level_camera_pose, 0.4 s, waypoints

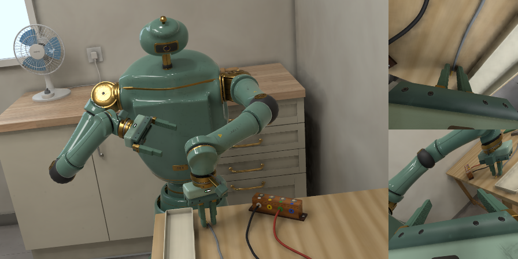R -150 534 1363, 91 27 -31, -39 36 -85, 110. L -38 690 1117, -1 100 1, -95 0 -31, 18. Camera 708, -4 35 94, 99 11 0
R463633591591527469461536415110 L491673529499600501405500469018

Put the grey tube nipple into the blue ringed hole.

L491675529499600501405500469018
